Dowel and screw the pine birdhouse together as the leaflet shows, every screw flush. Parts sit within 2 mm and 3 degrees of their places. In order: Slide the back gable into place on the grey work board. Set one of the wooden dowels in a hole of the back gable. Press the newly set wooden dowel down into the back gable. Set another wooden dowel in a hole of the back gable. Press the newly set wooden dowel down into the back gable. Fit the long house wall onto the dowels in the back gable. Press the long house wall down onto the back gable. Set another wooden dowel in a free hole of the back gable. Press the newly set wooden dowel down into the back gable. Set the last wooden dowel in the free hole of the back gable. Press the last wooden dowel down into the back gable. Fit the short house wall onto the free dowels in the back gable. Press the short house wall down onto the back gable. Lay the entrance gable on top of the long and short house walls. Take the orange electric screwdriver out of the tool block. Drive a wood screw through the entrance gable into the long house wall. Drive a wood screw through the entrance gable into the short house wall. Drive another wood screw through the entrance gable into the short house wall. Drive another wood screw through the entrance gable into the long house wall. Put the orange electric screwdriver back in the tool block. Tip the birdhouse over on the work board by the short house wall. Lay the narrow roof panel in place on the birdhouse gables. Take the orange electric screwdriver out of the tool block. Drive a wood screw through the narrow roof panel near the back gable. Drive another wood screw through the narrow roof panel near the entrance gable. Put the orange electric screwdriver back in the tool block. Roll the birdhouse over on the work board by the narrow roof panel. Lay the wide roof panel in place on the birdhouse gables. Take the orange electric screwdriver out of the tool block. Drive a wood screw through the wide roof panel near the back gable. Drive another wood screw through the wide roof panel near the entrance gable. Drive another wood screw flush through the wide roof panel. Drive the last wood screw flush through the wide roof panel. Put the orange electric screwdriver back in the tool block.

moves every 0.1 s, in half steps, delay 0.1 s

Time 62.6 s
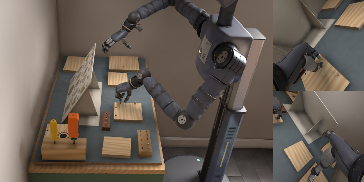C534 R493723687500600500413500450096t515463607i521629607m504630609r487630604l469625583e572656750 L505758614497600501594503466005t515469625i516440624m506457574r490460566l479461560e579734546

L505526496
L504514495i499494502
L502496497
L498474499i499495501
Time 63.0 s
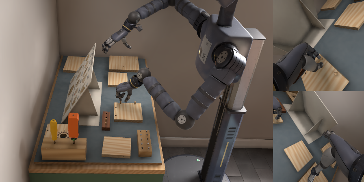C534 R493723687500600500413500450096t515463607i521629607m504630609r487630604l469625583e572657750 L506758614499600500594501466007t515469625i515436626m506457574r490460566l479461560e578734546

L494452501i499500500
L499450502i500502499
L500462500i501503499
L500478500
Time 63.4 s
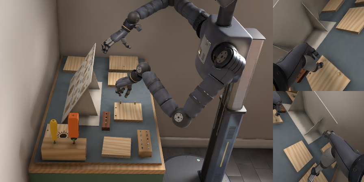C534 R492723687500600500413500450096t515463607i521629607m504630609r487630604l469625583e572657750 L505749614500600500594500466007t515469625i515437626m506456574r490460566l479461560e575732547

hold
hold
hold
R503524500500510500500t500504503i500496504m500495504r500496504l501496505
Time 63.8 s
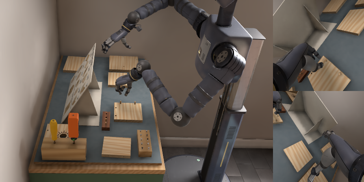C534 R492723687500600500413500450096t515463607i521629607m504630609r487630604l469625583e572657750 L505748614500600500594500466006t515469625i516438625m506456574r490460566l479461560e574731547

R503552500499520502500t500505504i500495504
R504578498499528502500i500495504m500495504r500496504l501496505
R505594496500536503500t500503503i500495504m500495504r500495504l502495505
R506602495500540503500t500502503m500496504r500495504
